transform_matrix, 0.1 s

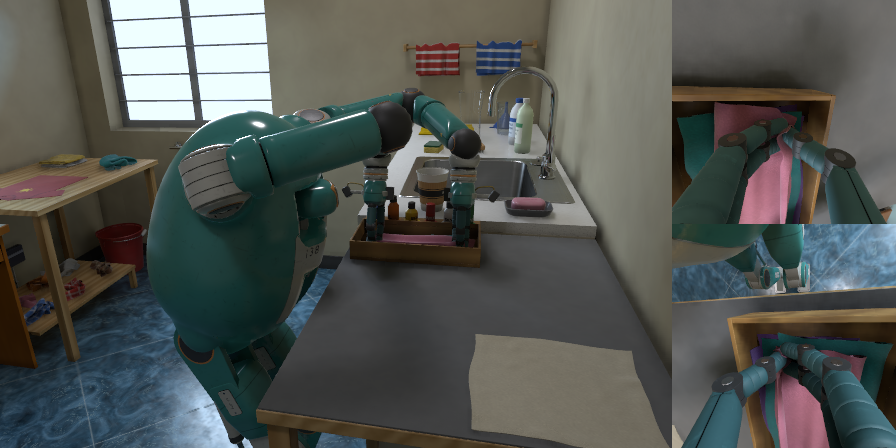R 229 170 33, 1 -25 -97, -5 97 -25, 0, tips 0 -6 145, 12 4 147, -12 5 147. L 437 179 36, 2 -25 -97, 5 -97 25, 0, tips 0 7 146, 12 -4 147, -12 -5 147. Base. Camera 516 -1000 524, -29 89 -35, 95 30 -4
right matrix: -0.999 -0.050 0.007 0.229 -0.050 0.966 -0.253 0.170 0.006 -0.253 -0.968 0.033; gripper: 0.000; thumb: 0.000 -0.006 0.145; index: 0.012 0.004 0.147; middle: -0.012 0.005 0.147
left matrix: 0.999 0.051 0.016 0.437 0.054 -0.966 -0.252 0.179 0.003 0.252 -0.968 0.036; gripper: 0.000; thumb: 0.000 0.007 0.146; index: 0.012 -0.004 0.147; middle: -0.012 -0.005 0.147
base: 0.000 0.000 0.000

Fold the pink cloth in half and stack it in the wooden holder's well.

right matrix: -0.999 -0.050 0.007 0.229 -0.050 0.966 -0.252 0.170 0.006 -0.252 -0.968 0.034; thumb: 0.000 0.015 0.133; index: 0.012 -0.011 0.138; middle: -0.012 -0.012 0.138
left matrix: 0.999 0.051 0.016 0.437 0.054 -0.967 -0.247 0.180 0.003 0.248 -0.969 0.037; thumb: 0.000 -0.016 0.133; index: 0.012 0.013 0.138; middle: -0.012 0.013 0.138
